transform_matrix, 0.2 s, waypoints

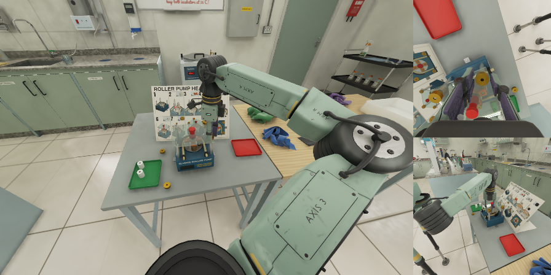R 659 -106 959, -1 0 -100, -91 41 1, 34. Base. Camera 240 -15 1310, 75 -13 -65, -18 -98 0
matrix: -0.407 -0.913 -0.007 0.659 -0.914 0.407 0.002 -0.106 0.001 0.007 -1.000 0.959; gripper: 0.034
base: 0.000 0.000 0.000

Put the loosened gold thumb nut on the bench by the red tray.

matrix: -0.814 -0.580 -0.006 0.659 -0.580 0.814 0.005 -0.106 0.002 0.007 -1.000 0.959
